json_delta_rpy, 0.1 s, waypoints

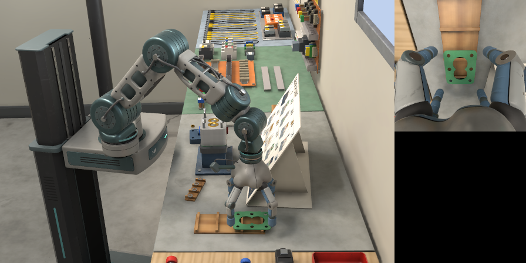R 531 -217 855, 0 0 -100, 56 83 0, 134, tips 0 -77 158, 77 0 158, 0 76 157, -77 0 158. Base. Camera 767 -1436 1713, -27 86 -44, 96 27 -5

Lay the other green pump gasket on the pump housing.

{"arm": {"position": {"x": 0.7, "y": 0.9, "z": -13.6}, "grip": 0.84, "thumb": {"thumb_x": 0.0, "thumb_y": -0.4, "thumb_z": 0.0}, "index": {"index_x": 0.3, "index_y": 0.0, "index_z": 0.0}, "middle": {"middle_x": 0.0, "middle_y": 0.1, "middle_z": -0.1}, "ring": {"ring_x": -0.3, "ring_y": 0.0, "ring_z": 0.0}}}
